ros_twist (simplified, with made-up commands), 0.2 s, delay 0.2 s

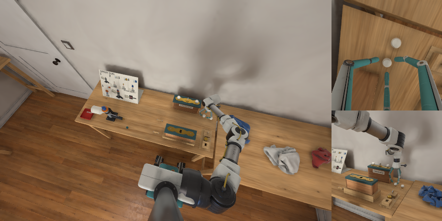R 671 -222 47, 0 0 -100, -98 22 0, 54, tips 0 -34 199, 29 17 200, -29 17 200. Base. Camera 38 9 1246, 43 12 -90, 27 -96 0

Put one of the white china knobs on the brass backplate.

twist: {linear: {x: 0.001, y: 0.001, z: -0.038}, angular: {x: 0.00, y: 0.02, z: -0.01}}
gripper: {position: 0.036}
thumb: {thumb_x: 0.000, thumb_y: 0.020, thumb_z: 0.000}
index: {index_x: -0.024, index_y: -0.009, index_z: 0.000}
middle: {middle_x: 0.019, middle_y: -0.011, middle_z: 0.000}
cmd_vel: {linear: {x: 0.000, y: 0.000}, angular: {z: 0.00}}
